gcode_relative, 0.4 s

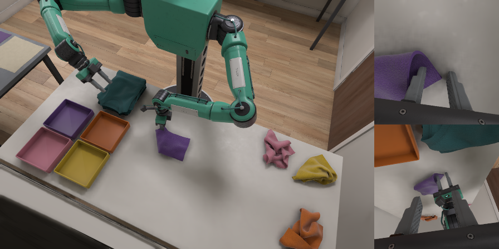R 484 -187 228, -3 64 -77, -100 -4 0, 45. L 459 85 15, 10 2 -99, -96 -26 -10, 32. Base. Camera 960 403 1049, -47 -17 -86, -41 91 4

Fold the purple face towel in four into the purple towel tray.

T2 G91 G1 X4.2 Y0.7 Z0.0 A-0.2 B-0.3 C0.0 S25.9
